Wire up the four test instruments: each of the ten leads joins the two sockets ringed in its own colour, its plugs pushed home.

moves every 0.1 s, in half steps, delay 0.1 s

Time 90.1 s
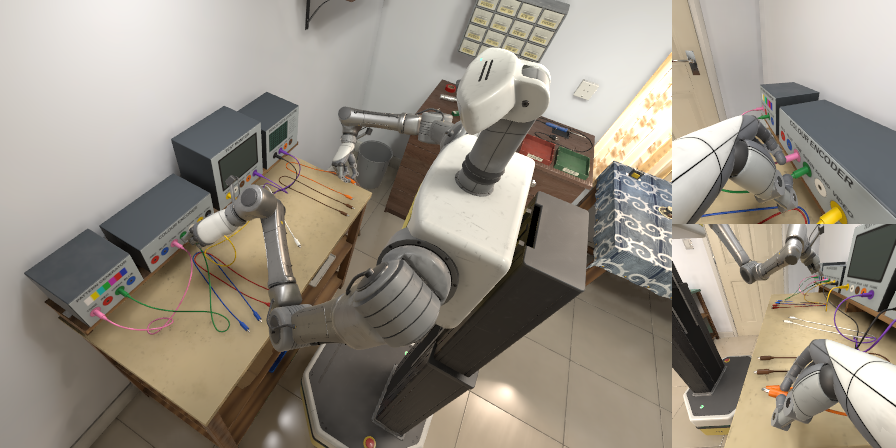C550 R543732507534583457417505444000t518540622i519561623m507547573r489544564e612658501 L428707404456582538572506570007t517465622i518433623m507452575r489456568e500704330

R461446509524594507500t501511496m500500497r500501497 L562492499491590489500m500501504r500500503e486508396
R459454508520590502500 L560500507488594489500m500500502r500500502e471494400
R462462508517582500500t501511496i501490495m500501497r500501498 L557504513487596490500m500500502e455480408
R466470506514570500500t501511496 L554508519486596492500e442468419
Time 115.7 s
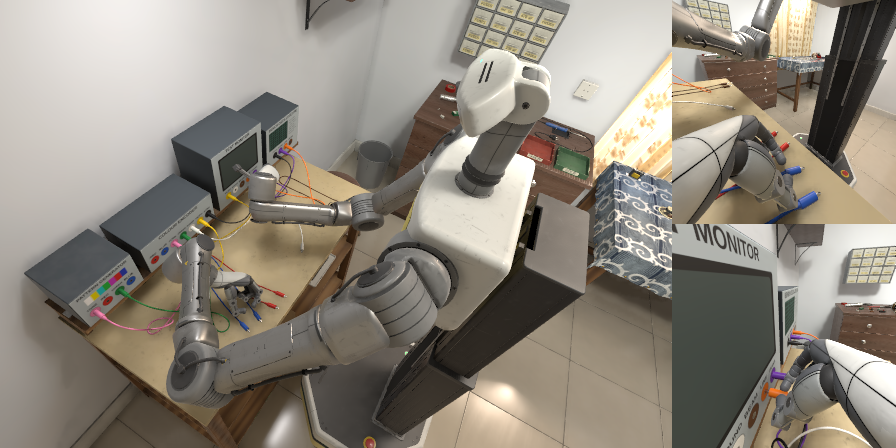C550 R456717473453581535550492586000t518540622i519561623m507548568r489546561e551701434 L467740364536581454423498436006t517465622i518433624m507453580r489456571e462675299

R492500506t505538476 L520516500500498500500
R489498509t505538475i509465471m500500499 L520522500
R489498509t505538475r500501499 L516524501
R488498510500498503500t505538476 L510522501
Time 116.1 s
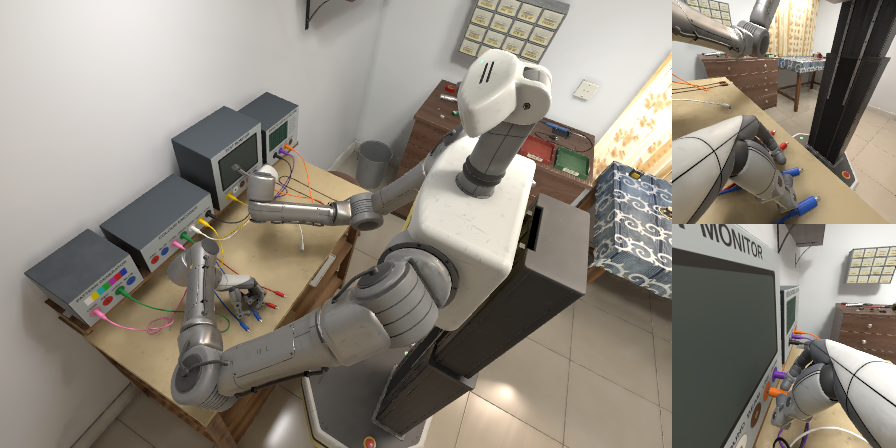C550 R455717474453581535550492586000t518541622i519561623m507548568r489546561e550700434 L470744364537581454424498435006t517465622i518433624m507453580r489456571e464678298

R483498512t505538476 L504518501
Rt505537476 L501512501
R494496506t505537476
R496496504t505537476
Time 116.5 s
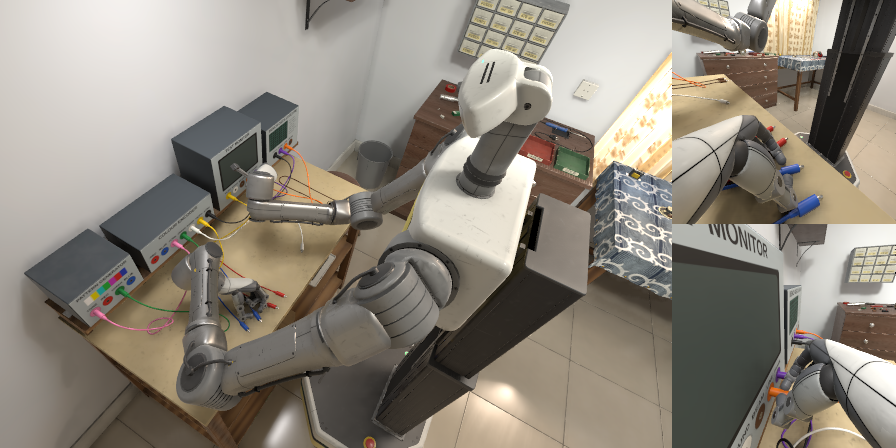C550 R454717474453581534550493586000t518541622i519562623m507548568r489547560e549700434 L471747364537581454424498435006t517465622i518433624m507453580r489456571e465679299

Rt505537476 L501500501
Rt505537476
R496496504t505537476
Rt505537476
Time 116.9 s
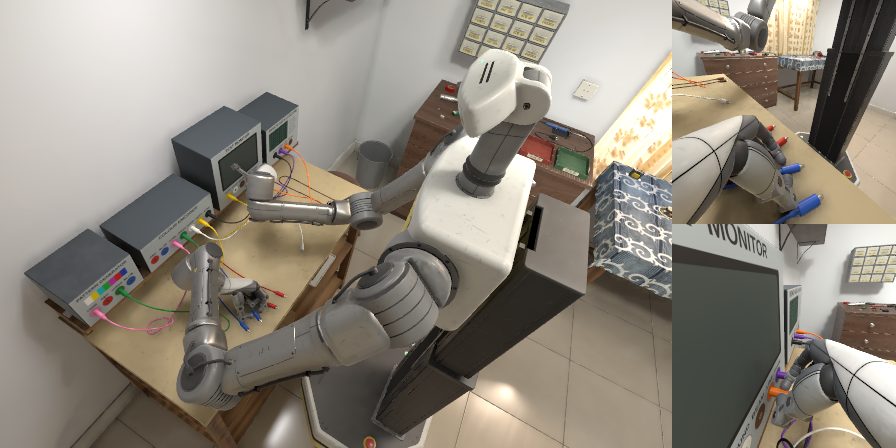C550 R454717474452581534550493586000t518541622i519562623m507548568r489547560e549700434 L471747364537581454424498435006t517465622i518433624m507453580r489456571e465679299

Rt504531482i507470478 Lt500498500i500502500
R499496504t501513495i502487494 L501500499t501495500i501505500
R500496503t500499500i500500501 L503500497i501505500
Ri500501500 L503500497t501495500i501505500
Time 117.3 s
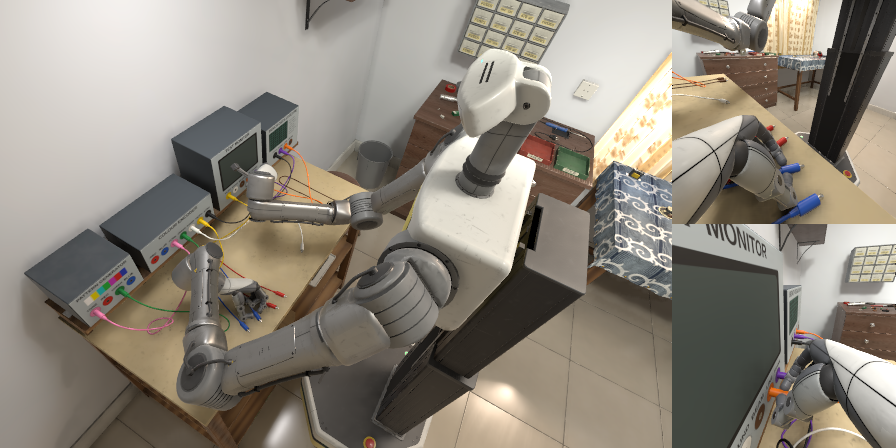C550 R454717474452581534550493586000t518540623i519561624m507548568r489547560e550700434 L471747364537581454424498435001t518462622i519436624m507453580r489456571e465679299

Rt500499500i500502500 Lt500498499i500502499
Rt500499500 Lt501493498i501507497m500500499r500500499
Rt500498500i500503500 Lt501489496i502511495m500500496r500500497
R503496500t499496500i499505500 L501490499t501487495i502513494
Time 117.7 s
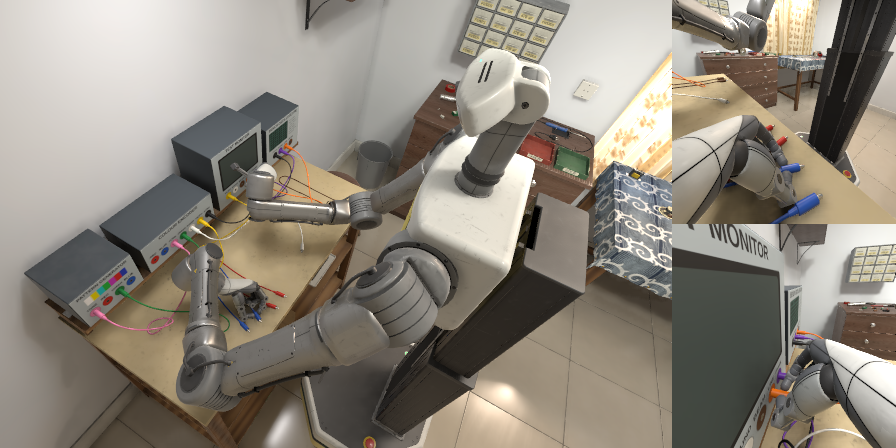C550 R454717475452581534550493586001t518538623i519564624m507548568r489547560e549700434 L471748364537581454424498435000t518460622i519438624m507453578r489456570e465679299

R507490498t499496500 L500478500501496501500t501490496i501510495m500500497r500500497
R518474493500498500500i500501500m500499503r500499503 L492454503500470503500t501493498i501506497m500500497r500500497
R531458485500494500500m500499507r500497506 L480432503499440507500t500495498i501505498m500500497r500500497
R541454478499482501500i500499500m500498508r500497507e539516515 L470424505497418511500t500494498m500500497r500499497
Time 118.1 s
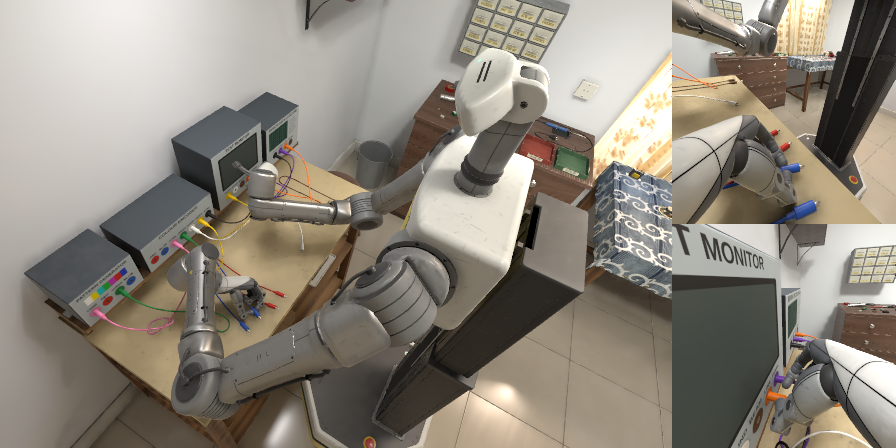C550 R457712473451581533548493587006t517535623i518567624m507547571r489545563e551701434 L469739365543582462439496421000t518460622i519438624m507453574r489456566e465676289

R550462473494468503500m499500507r500498507e563524524 L465430508496408513500t501493498i501507497m500500497r500499497
R556476473490458504500m499500505r500499505e581528525 L462442511493402513500t501491497i501509496m500500497r500499497
R560486472489452503500e593526528 L461448512490400513500t501490496i502510495m500500497r500499497
R563494469487444505500r500500502e606518546 L461454512489402509500t501489496i502511495m500499497
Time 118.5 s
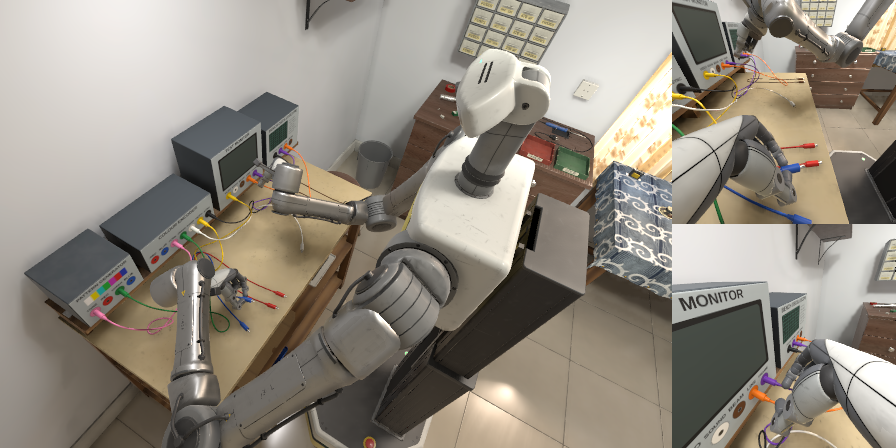C550 R466707467444581517526498596006t517534623i518567624m506546578r489543570e563705438 L462728367551585487494488401000t518460622i519438624m507453570r489455563e468672273

R563500466485438505500m500501501e613510555 L461460512489404506500t501488495i502512494r500499498e543512452
R561508465483434500500m500501501e613502555 L459466514490402504500t501488495m500499499r500499499e549534472
R560514463484432499500e610490558 L461468515492400503500t501488495e554552493
R557518463487430499500 L459472517494400500500t501488496e556568517
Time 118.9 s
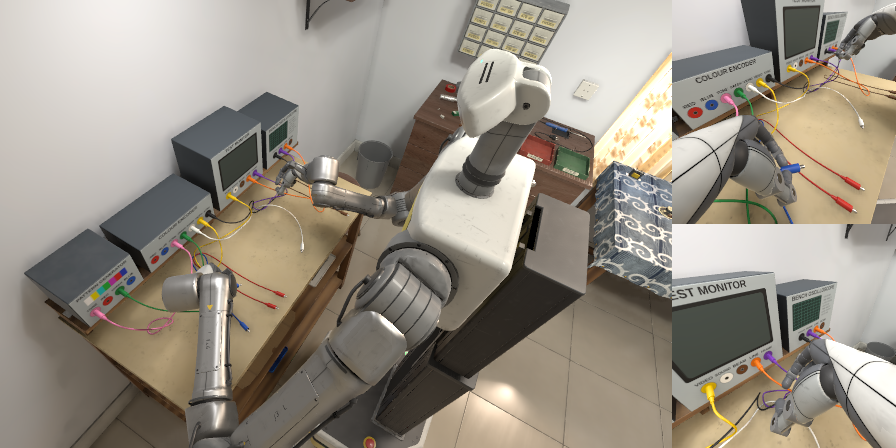C550 R480708457444580478476509597007t517534623i518567624m506547579r489543571e592707451 L452720371545587518566481427000t518460622i519438624m507452568r489454560e480676261

R554522463490428499500 L457476517499398499500t501488496
R551528463494428500500 L457478517501398499500t501488496
R547532462497428503500 L457480517506396500500t501488495
R544538462500428506500 L455484521507394504500t501488495
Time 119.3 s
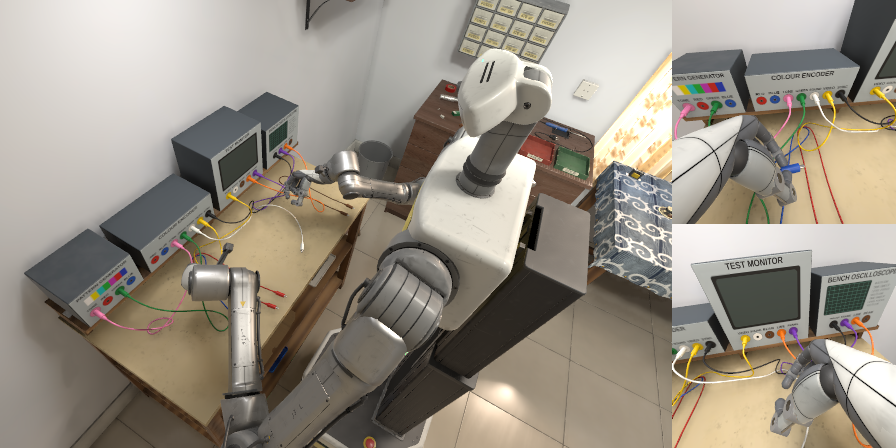C550 R491713447464579451431513571007t517534623i518567624m507547580r489543571e611699465 L442715376523586545597479490000t518460622i519438624m507452568r489454560e491693273

R543544464503430508500 L455488524507396504500t501488495
R540552464503432511500 L453492527507396507500t501488495e529556641
R537558464500434511500 L447498530506396508500t501488496e515536652
R532568467499436510500 L440504537503398508500t501488496e502516663
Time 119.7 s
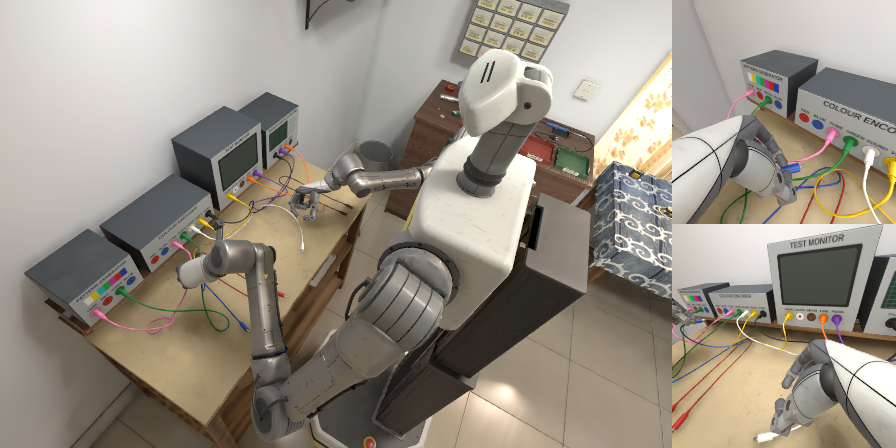C550 R501724438486578440405506529007t517534623i518567624m507547580r489543571e619686480 L429713381482583553580481557000t518460622i519438624m507452568r489454560e498705300

R526574475500442508500 L436508541502404507500t500488496e488494663
R515566487500458506500 L439514538500434506500t500488495e477480622
R507550496499476501500 L446516531499468504500t500488495e472478573
R501530499 L464510518t500488495
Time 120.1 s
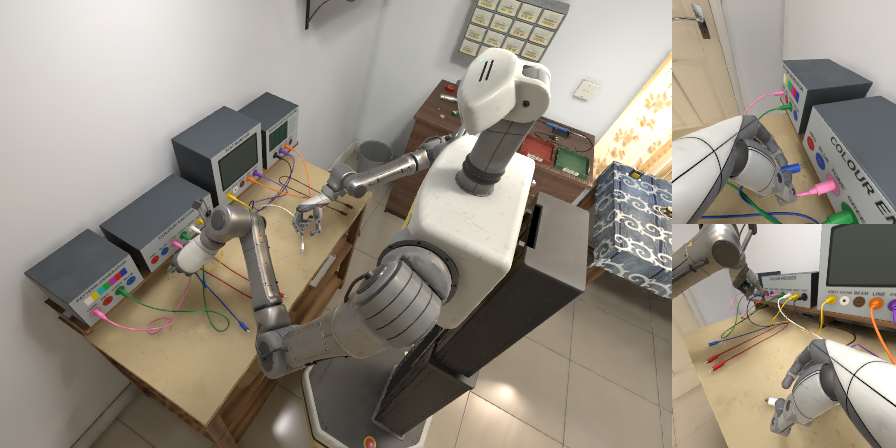C550 R505737434502578437400501498007t517534623i518567624m507547580r489543571e611676490 L415716389457582538545483588000t518460622i519438624m507452568r489454560e495702324

R500514497 L482504507500498500500t500488495
Lt500490496i502510495
R500500500 Lt500494498i501506497m500499499
Lt500495499i501505498
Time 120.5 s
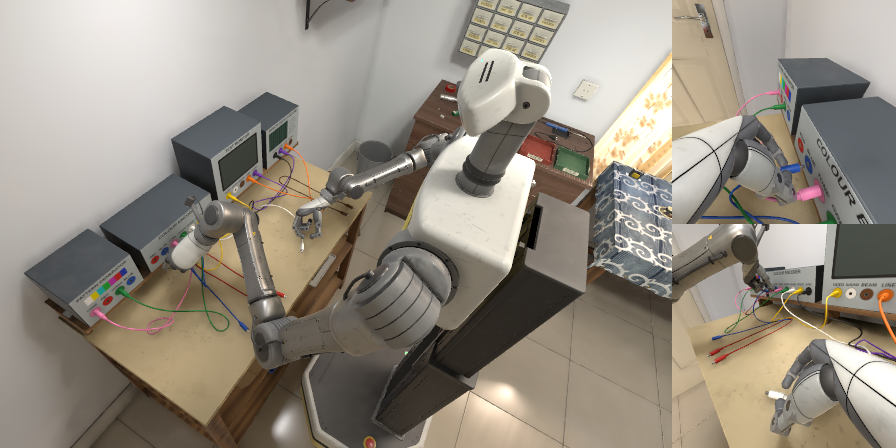C550 R505739434503578437400502497007t517534623i518567624m507547580r489543571e611676490 L413717390457582538544483588000t518460622i519438624m507451568r489454560e493701326

Lt500495498m500500501
L500498497t500495498
Lt500494498r500500501
R500498497 L498498496
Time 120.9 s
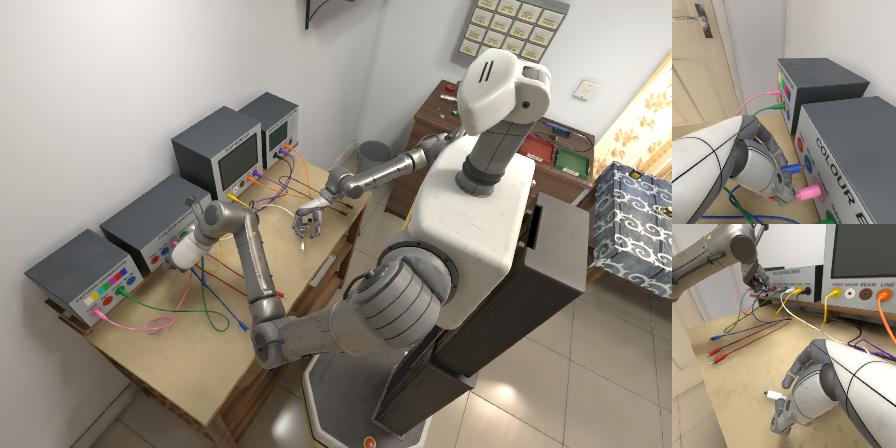C550 R505739434503578437400502497007t517534623i518567624m507547580r489543571e610676490 L413717390457582538544483588000t518461622i519438624m507451569r489454560e493701326

R500498494 L498498493t500494498
hold
Lt500494498
Lt500494498
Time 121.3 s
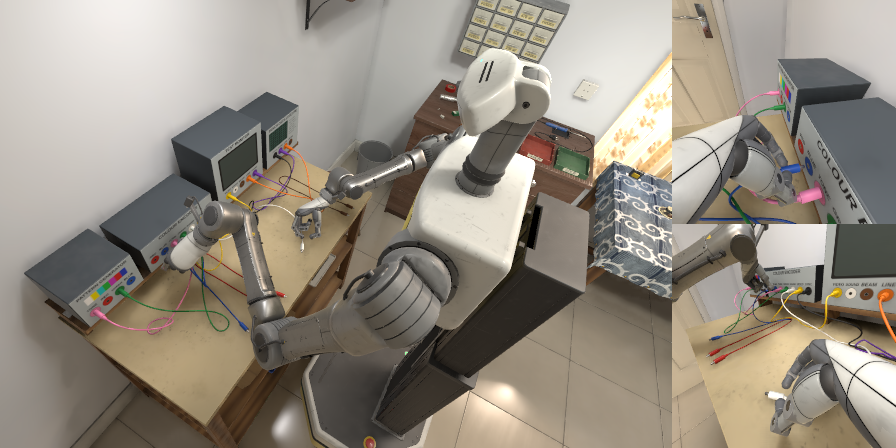C550 R505739434503578437400502497007t517534623i518567624m507547580r489543571e610677490 L412717389457582538544483588000t518461622i519438624m507451569r489454561e493701326

Lt500494498i501506497
Lt500494498
L497500500t500494498
L494500503t500494498
L493498504t500494498
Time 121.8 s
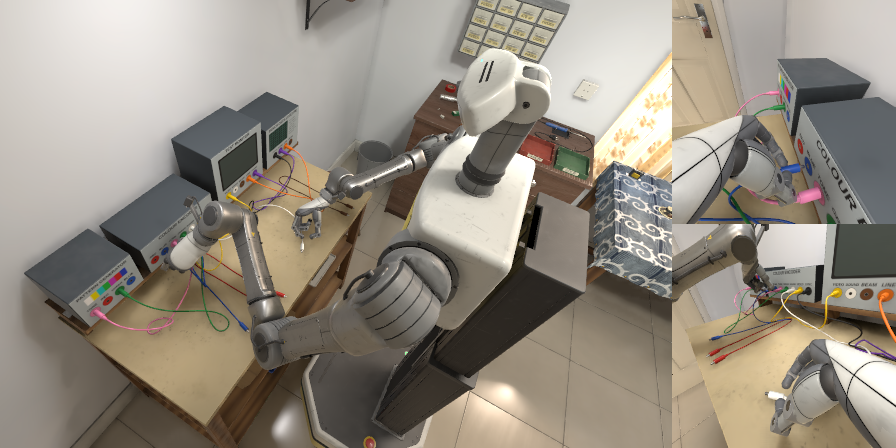C550 R505739434503578437400502497007t517534623i518567624m507547580r489543571e610677490 L412717390457582538544483588000t518461622i519438624m507451569r489454561e493701326

L494498503t500494498
L494498503t500494498
R500498497 L494498500t500494498
Lt500493498
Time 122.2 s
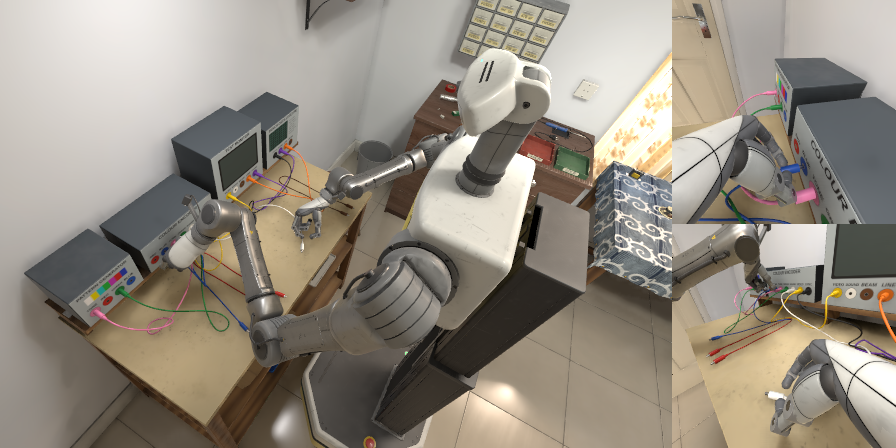C550 R505739434503578437400502497007t517534623i518567624m507547580r489543571e610677490 L411717390457582538544483588000t518461622i519438624m507451569r489454561e492700327

Lt500492497i502507496r500500499
Lt500491497i502509496m500500499
Lt500490496
R500500497 L500498500t501486494i502513493m499500500
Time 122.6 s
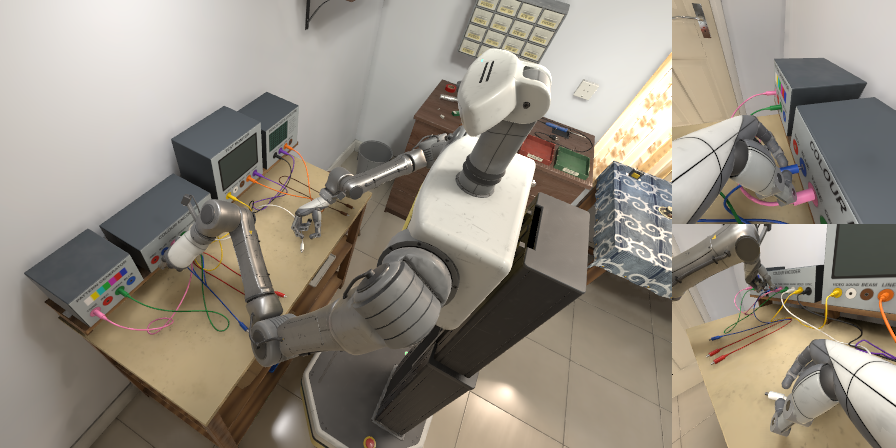C550 R505739434503578437400502497007t517534623i518567624m507547580r489543571e610677490 L410717390457582538544483588000t518460622i520439623m507451568r489454560e492700327

R497502494 L497498500t502474487i504524485m500500502r500501502
R494506492 L496500502t505462477i508533473m500500501r500500501
R488514489 L493500502t505462476i508534472
R486522486 L490500504t505462475i508534471m500500499r500499499
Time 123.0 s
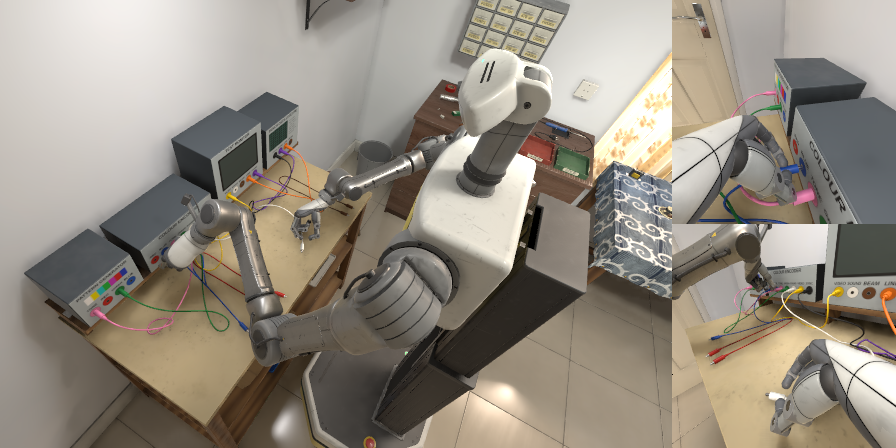C550 R504741432503578437400502497007t517534623i518567624m507547580r489543571e609679489 L410717391457582538544483588000t518459622i519438623m507452569r489454561e492700328

R488524486500502500500 L487500505t505463476
R493524490 L487500505t505463476i509535471m500500499
R496518493 L485498505t506463476i509535472
R497514497 L483498506t506463476
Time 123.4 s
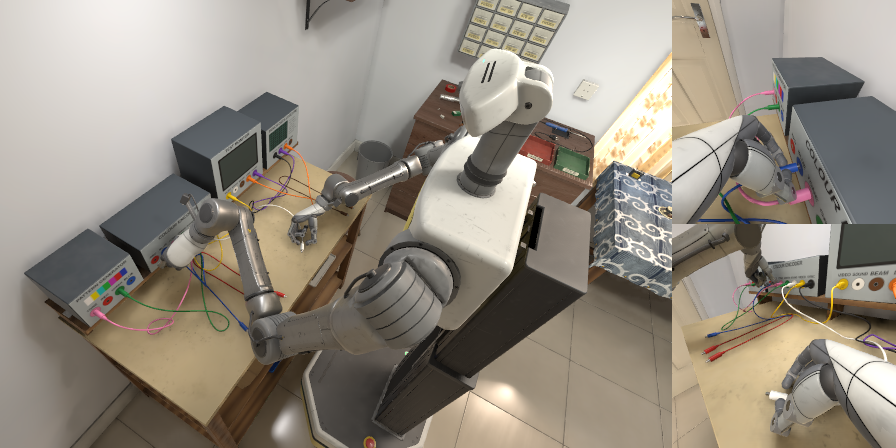C550 R502746430503578437400502498007t517534623i518567624m507547580r489543571e607682486 L409717391457582538544483588000t518458622i519438623m507452568r489453561e491700329

L486498503t506463476
R499504499 L494498500t506463476
L496500499t506463476
Lt506463476
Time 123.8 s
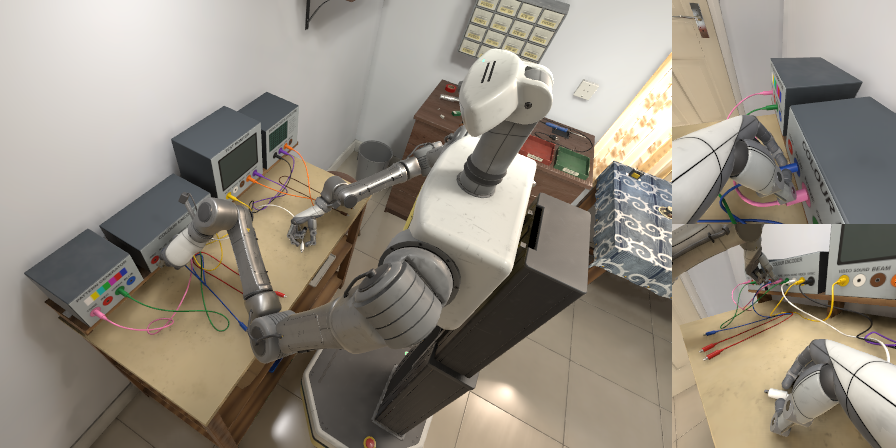C550 R502747431502578437400502498007t517534623i518567624m507547580r489543571e606683486 L409717392457582538544482588000t518458622i519438623m507452568r489453561e491699329

Lt506463476
Lt506463475
Rt500503500i500498500 Lt504471483i507529480
Rt501506500i501495500 L496500499t501489496i502511495
R500500494 L497500497t500501500i500499500
Rt501506500i500495500
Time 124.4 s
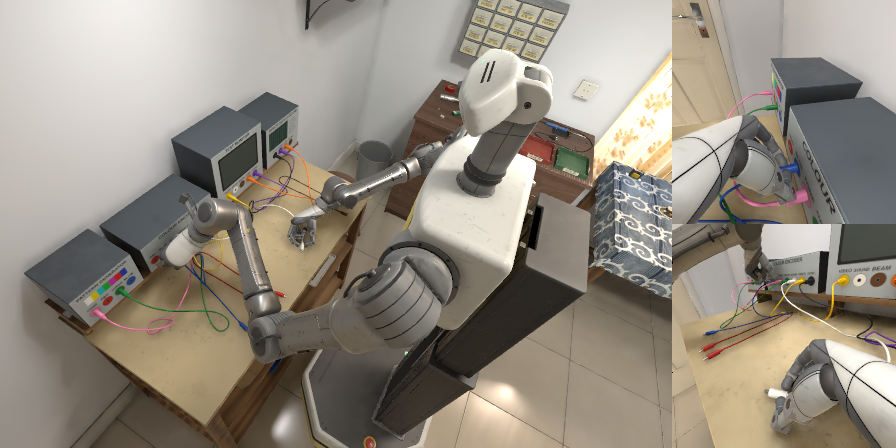C550 R501747430502578437400502498001t518539623i519564624m506547580r489543571e606683486 L409717392457582538544482588000t518459623i519438623m507452568r489453561e491699329

Rt500502499i499499499 L499500499t500501500i500498500
Rt501505498i501495498m500500499r500500499
Rt501509496i502491495m500500497r500500497 Lt500502500i500497500
R500494497t501512495i502488494 L503494497t499504500i499495500
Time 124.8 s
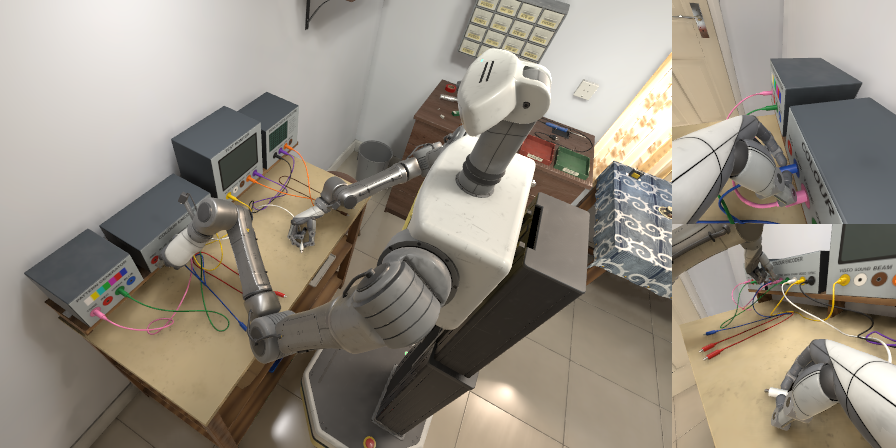C550 R501748430502578437400502498000t518540622i519563624m507547578r489543570e607683485 L408717392457582538544483588001t518461623i519436623m507452568r489453561e491699329

R499486499501502501500t501511496m500500497r500500497 L510484493500502500500i499496500
R497466500501510499500t501511496m500500497r500500497 L525462482500516500500t500504499i500499500m500500501r500501501e498504468
R494448500501520496500t501511496m500500497r500500497 L542448468500536500500t500502500m500501506r500502505e498510435
R486436503503536489500t501511496m500500497r500500497 L551454458500562497500m500502508r500501506e503512398
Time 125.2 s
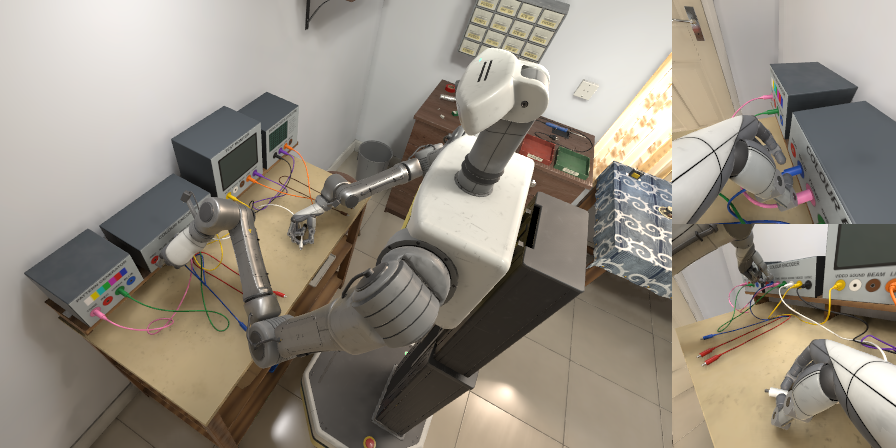C550 R500742431499578437400503505000t518541622i519562623m507547574r489543566e610684483 L413710389462582543554483582007t517465622i519432623m507452570r489454562e491701322

R478430506504552482500t501511496m500500497r500501497 L554468452497582494500m500502508r500501506e501506371
R471434513502562474500t501511496m500500497r500501497 L553482451496592493500i500500501m500500506r500501505e495492357
R464442518501566470500t501511496m500500497r500501497 L550494454496596493500r500502504e490476357
R461448521498566470500t501511496m500500497 L547502459494600494500r500501503e483460362
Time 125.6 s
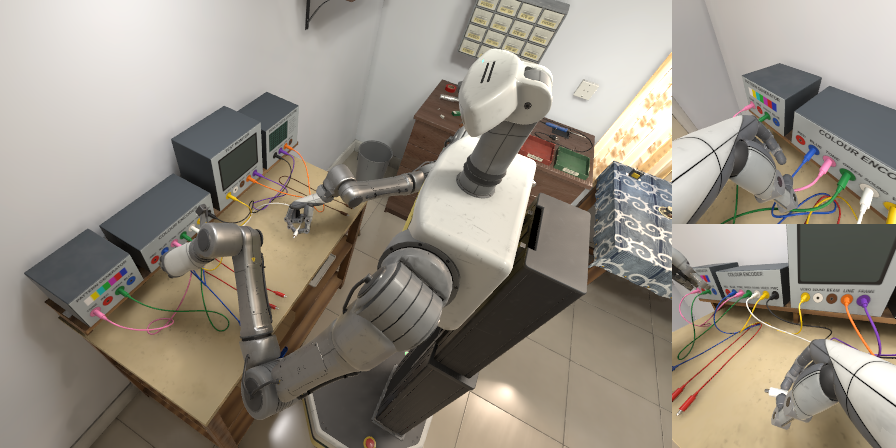C550 R494728434487580441413519545000t518541622i519562623m507547571r489544562e609695471 L425707380496584553592481536007t517466622i519432624m507453579r489456570e491700294

R458452521495568473500t501511496m500501497r500501498 L544506462494600494500m500500501e474444373
R459458519494570480500t501511496 L544508465494600497500m500500501
R457462519494570486500t501511496m500501499r500502499 L543510466499598499500
R457466519496572493500t501511496e422530437 L543516466500598500500
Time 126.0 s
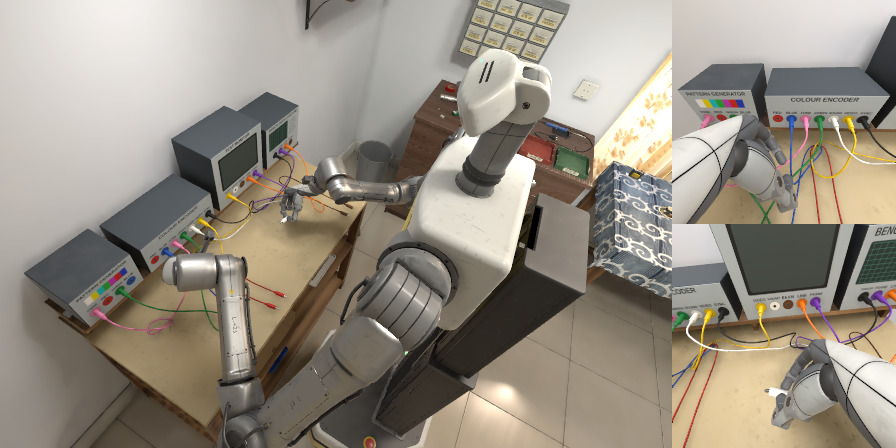C550 R485720439471580447448533579000t518541622i519562623m507548568r489546560e595704459 L436709373532587538593480468007t517466622i519433624m507453580r489457571e485687271

R452468521500574500500t500511495e421524435 L539520468504598501500
R451476520509574505500t500511495e419520428 L537522469508596500500
R447480518514574508500t500511496e413512428 L539526471511594497500e462454491
R444484518517574508500t500511496e408502431 L538530472514594494500e462472516
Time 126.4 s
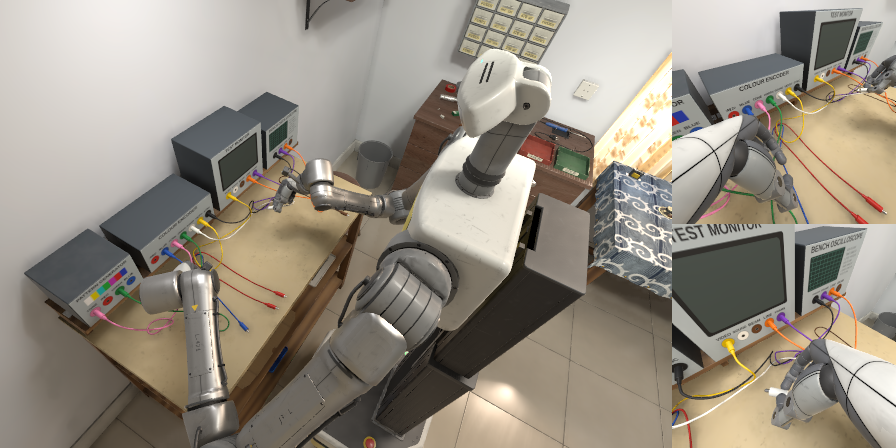C550 R474714444447580472495530595000t518541622i519562623m507549568r489547560e579708445 L445714366550586512550483415007t517466622i519433624m507453580r489457571e477674262

R440490520519570507500t500511496e401492439 L538534475514594491500e461486538
R438496521517564505500t500511496e400482446 L536540477514594488500e459498558
R438502524514558502500t500511496e401474456 L538546478512594487500
R438508527510544501500t500511495e412468471 L536552479510594484500
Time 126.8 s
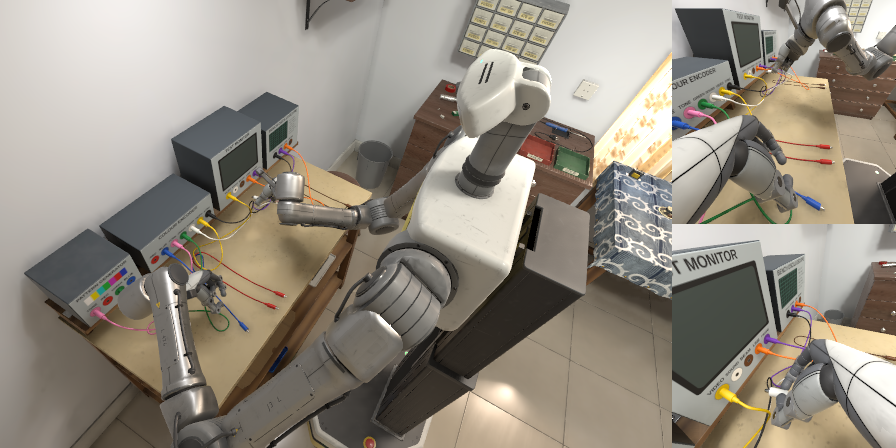C550 R460713451440579509539520590000t518541622i519562623m507549568r489547560e559705434 L453723359555582484485491401007t517466622i519433624m507453580r489457571e470673272

R440514528506528500500t500511495e426468485 L534560482507590484500
R455512524503514500500t500511495e452476495 L527564487504578487500
R474508516t500511496e472484501 L520562491500560492500
R487502507t500511496e486490503 L513544495498536496500
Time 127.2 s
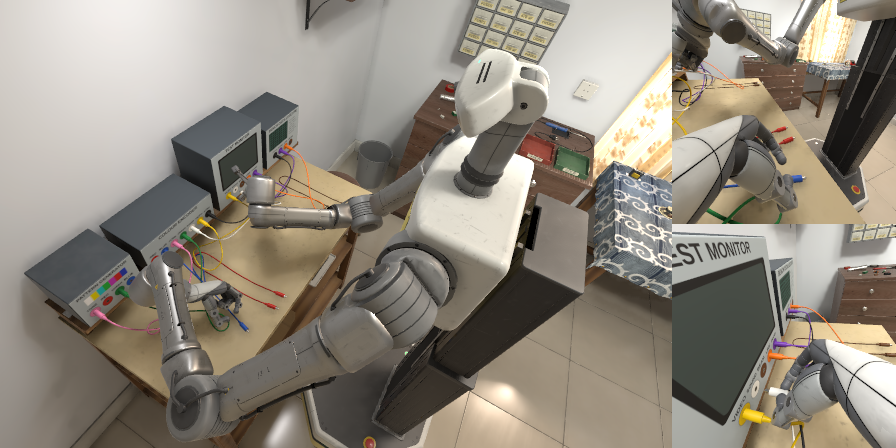C550 R451716456442579519551517584000t518541622i519562623m507549568r489547560e549701432 L457735355548578461439498421007t517466622i519433624m507453580r489457571e465676286

R494500503t500511496 L507520498
Rt500511496 L503506500
Rt500511496
Rt500511495
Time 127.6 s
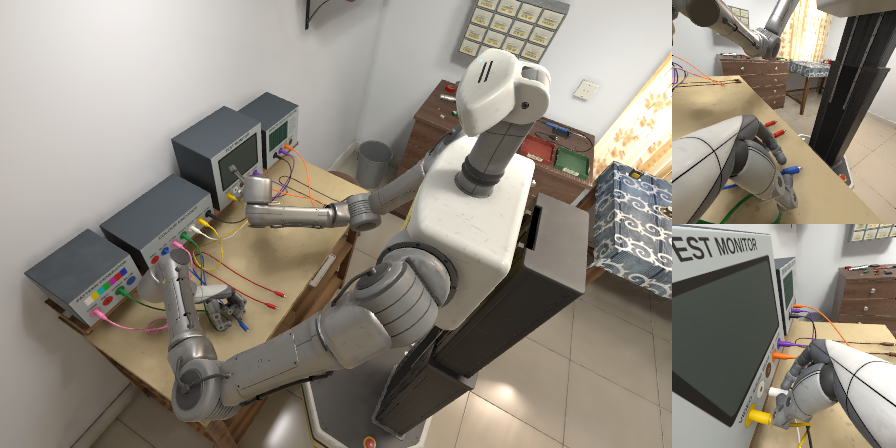C550 R449716456442579519551517585000t518541622i519562623m507549568r489547560e548699432 L458740354545578456431499428007t517466622i519433624m507453580r489457571e465678294

Rt500511495
Rt500511495
Rt500511496
R504498501t500511496 L503498503
R506498503t500511496 L504498504
Rt500511496
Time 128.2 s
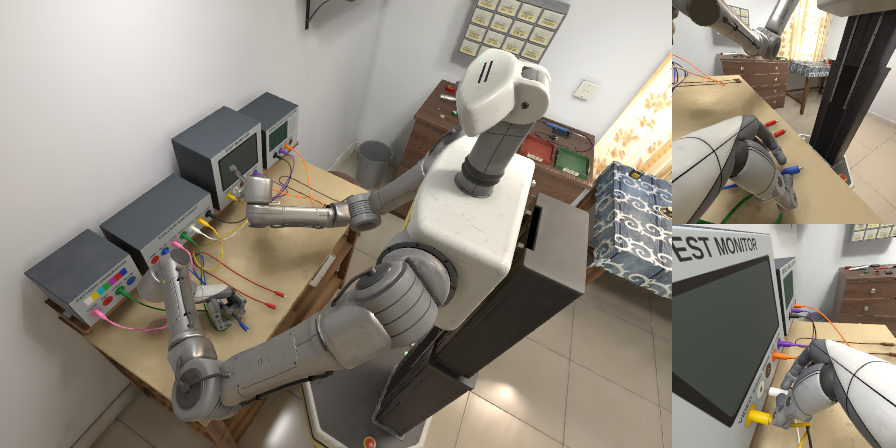C550 R449716456442579519551517585000t518541622i519562623m507549568r489547560e548700432 L458740355545578456431498428007t517466622i519433624m507453580r489457571e465678294

Rt500511496
Rt500511495
Rt500511495
R500500503t500511495
R496500504497496497500t500511496
R493500504t500511496
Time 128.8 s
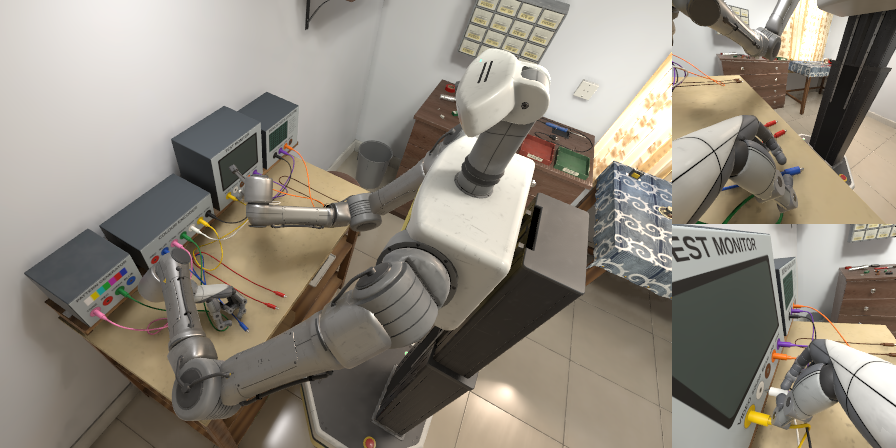C550 R449717457442579519551517585000t518541622i519562623m507549568r489547560e548700432 L458740355545578456431498428007t517466622i519433624m507453580r489457571e465678294

R494498506499498499500t500511496
R494498506t500511496
R496498504t500511496
R497498503t499511495
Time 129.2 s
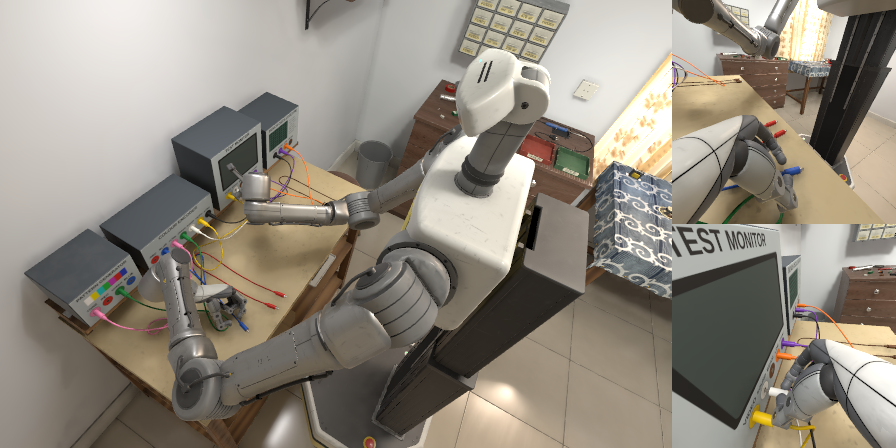C550 R447717458443580517549517585000t518541622i519562623m507549568r489547560e546698433 L458740355545578456431498428007t517466622i519433624m507453580r489457571e465678294

Rt499511495
Rt499511496
Rt499511496
Rt499511496
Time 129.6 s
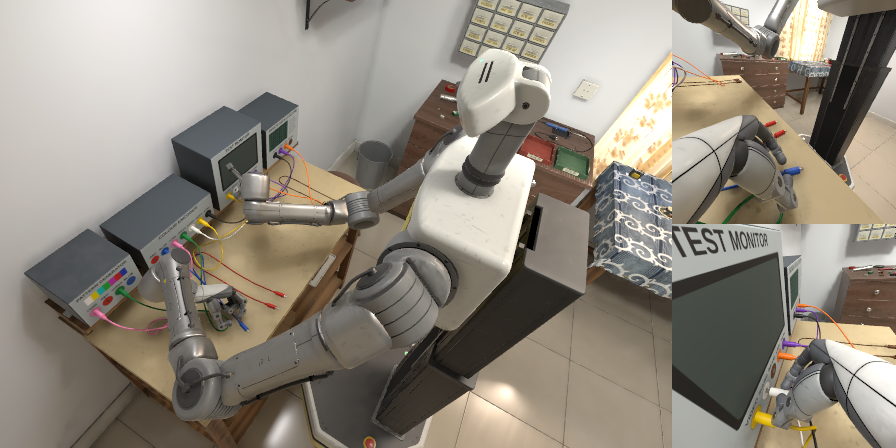C550 R447717458443580517549517585000t518541622i519562623m507549568r489547560e546698433 L458740355545578456431498428007t517466622i519433624m507453580r489457571e465678294

Rt501521490i504481489m500500501r500499501 L504500501
R497500503t503533482i507470479m500500502 L508504500
R496500504t504538476i508467473m500500501 L516510501
R492498506t504538476 L520516502
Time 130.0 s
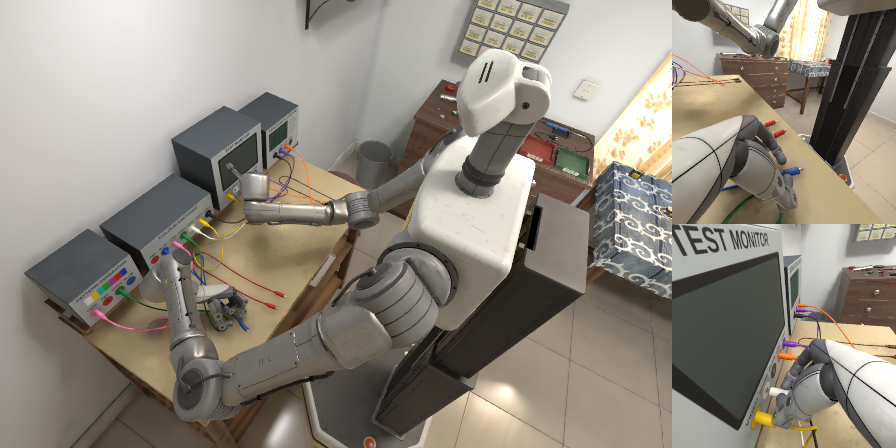C550 R447717458443580517549517585000t518542622i519562623m507548569r489546561e546698433 L460741355545578455431498428007t517466622i519433624m507453580r489457571e466678294

R490500507t504537476i508466473m500500499r499501499 L521522504
R490500510t504537477 L517524502
R489500512t504536477 L510522501
R488500510t504536477 L504516501
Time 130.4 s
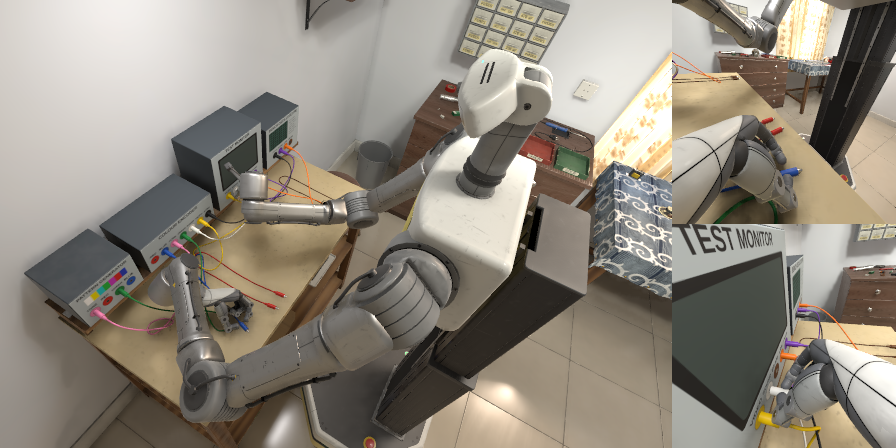C550 R445717459443580517549517585000t518542622i519563623m507548568r488547560e545697433 L463746355545578456431499428007t517466622i519433624m507453580r489457571e468681294

Rt504536476 L501510501
R496498504t505537476
R497498506t505537476 L500500503
Rt505537476
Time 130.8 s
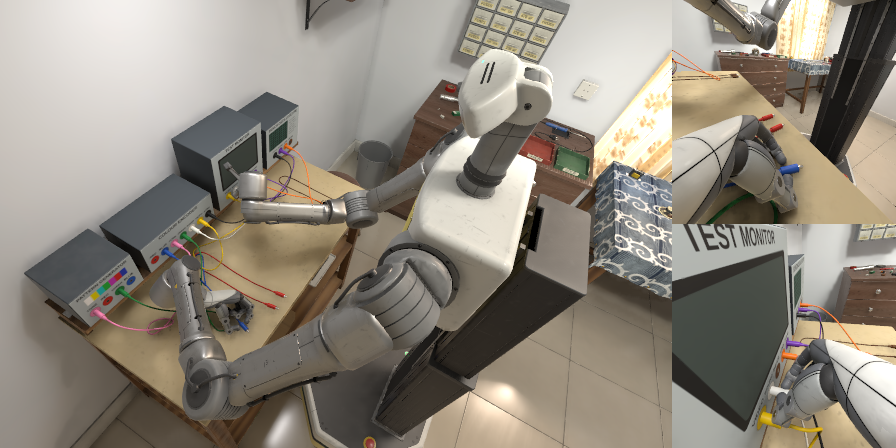C550 R445717459443580517549517585000t518542622i519563623m507548568r488547560e545697433 L463747355545578456431498428007t517466622i519433624m507453580r489457571e468681295

R497498506500500500500t505537476
Rt505537476
Rt505537476
R499498504t502520490i504480489 L503500500t501496500i500504500
R500498503t500501500i500499500 L504500498t501495500i500505500
Rt500499500i500501500 L504500498t501495500i500506500
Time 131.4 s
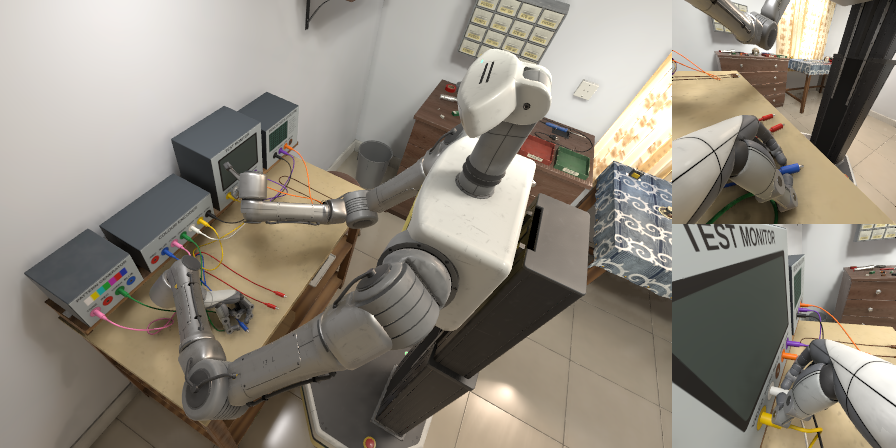C550 R445717459443580517549517585000t518542622i519563623m507548568r488547560e545697433 L463747355545578456431498428002t517463623i519436624m507453580r489457571e468681295

Lt501495500i501505500
Ri500501500 L501500499t500497499i500503499
Rt500499500i500501500 Lt500493497i501507496m500500498r500500498
R504494498t500497500i500504500 L501496499t501489495i502511494m500500496r500500497
